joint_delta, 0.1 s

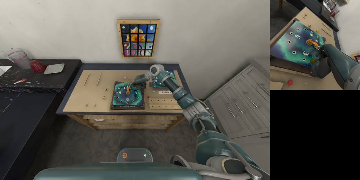R joints 44 26 -44 81 73 -73 -47, 570 -35 874, 1 1 -100, 20 98 1, 19, tips 16 23 106, 17 70 108, 6 43 75, -10 40 66, -21 39 60. Torso joints 743. Base. Head 0 54. Camera 128 -3 1454, 59 0 -81, 0 -100 0

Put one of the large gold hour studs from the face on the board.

R501499500496503498496501t500500500i500500500m501500500r500500499l500499500 B500500500
